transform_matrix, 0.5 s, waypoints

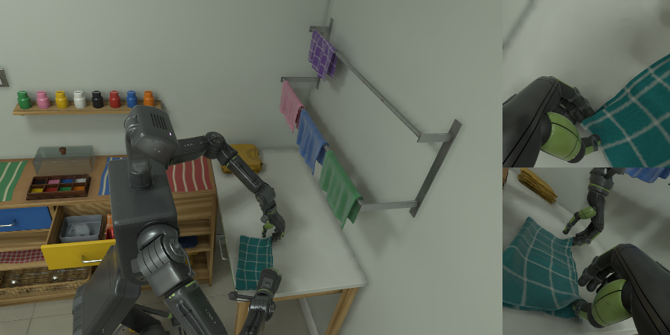R 429 -107 201, 30 44 -85, 48 69 53, 19, tips 15 30 125, 21 64 125, 4 64 125, -13 64 122, -28 67 110. L 524 96 201, -26 13 -96, -85 43 29, 25, tips 15 -27 124, 21 -67 125, 4 -67 125, -13 -68 122, -28 -69 109. Base. Camera -15 -852 1383, 32 73 -60, 94 -33 10
right matrix: -0.821 0.484 0.304 0.429 0.571 0.694 0.438 -0.107 0.001 0.533 -0.846 0.201; gripper: 0.019; thumb: 0.015 0.030 0.125; index: 0.021 0.064 0.125; middle: 0.004 0.064 0.125; ring: -0.013 0.064 0.122; little: -0.028 0.067 0.110
left matrix: -0.450 -0.854 -0.262 0.524 -0.893 0.431 0.129 0.096 0.003 0.292 -0.956 0.201; gripper: 0.025; thumb: 0.015 -0.027 0.124; index: 0.021 -0.067 0.125; middle: 0.004 -0.067 0.125; ring: -0.013 -0.068 0.122; little: -0.028 -0.069 0.109
base: 0.000 0.000 0.000

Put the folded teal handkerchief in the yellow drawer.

right matrix: -0.821 0.484 0.304 0.411 0.571 0.694 0.438 -0.132 0.000 0.533 -0.846 0.209; gripper: 0.023; thumb: 0.015 0.028 0.125; index: 0.021 0.066 0.125; middle: 0.004 0.065 0.125; ring: -0.013 0.066 0.122; little: -0.028 0.069 0.110
left matrix: -0.462 -0.850 -0.253 0.537 -0.887 0.442 0.134 0.097 -0.002 0.287 -0.958 0.228; gripper: 0.037; thumb: 0.015 -0.020 0.124; index: 0.021 -0.074 0.125; middle: 0.004 -0.074 0.125; ring: -0.013 -0.074 0.122; little: -0.028 -0.076 0.109
